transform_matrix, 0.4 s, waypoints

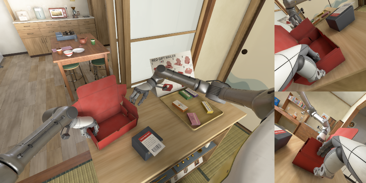R 644 -93 106, -5 50 -86, -2 86 50, 42, tips 14 23 134, 25 79 136, 7 82 136, -11 43 71. L 622 211 39, 0 0 -100, -8 100 0, 4, tips 17 -40 134, 25 -60 135, 6 -60 133, -11 -47 59. Base. Camera 130 242 667, 66 -44 -60, -55 -84 1
right matrix: -0.999 -0.019 -0.049 0.644 -0.042 0.864 0.502 -0.093 0.033 0.503 -0.863 0.106; gripper: 0.042; thumb: 0.014 0.023 0.134; index: 0.025 0.079 0.136; middle: 0.007 0.082 0.136; ring: -0.011 0.043 0.071
left matrix: -0.997 -0.076 0.003 0.622 -0.076 0.997 0.002 0.211 -0.003 0.001 -1.000 0.039; gripper: 0.004; thumb: 0.017 -0.040 0.134; index: 0.025 -0.060 0.135; middle: 0.006 -0.060 0.133; ring: -0.011 -0.047 0.059
base: 0.000 0.000 0.000

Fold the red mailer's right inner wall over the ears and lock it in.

right matrix: -0.999 -0.020 -0.047 0.643 -0.041 0.863 0.503 -0.075 0.031 0.504 -0.863 0.106; gripper: 0.040; index: 0.025 0.078 0.135; middle: 0.007 0.080 0.136; ring: -0.011 0.044 0.071
left matrix: -0.997 -0.076 0.000 0.622 -0.076 0.997 -0.002 0.210 0.000 -0.002 -1.000 0.037; gripper: 0.001; thumb: 0.017 -0.063 0.124; index: 0.024 -0.052 0.131; middle: 0.005 -0.050 0.128; ring: -0.011 -0.047 0.060
